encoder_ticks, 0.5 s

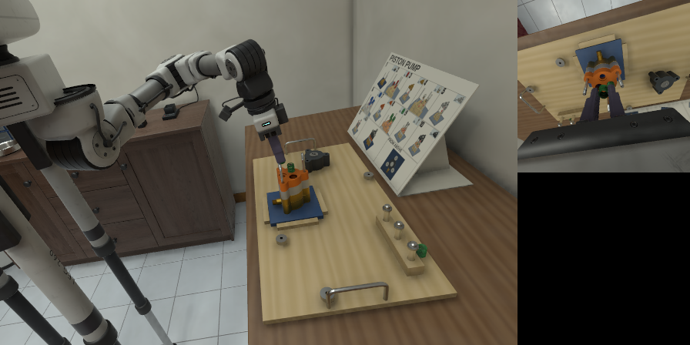R joints -49 96 76 129 85 91 121, 623 -112 176, 16 -7 -98, 37 93 0, 17. Torso joints 600. Base. Camera 377 -665 504, 27 81 -52, 90 -41 -17
1485,3140,2917,3518,3018,3089,3430,17,600,0,0,2048

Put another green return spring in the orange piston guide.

1480,3116,2960,3532,3060,3072,3426,11,600,0,0,2048
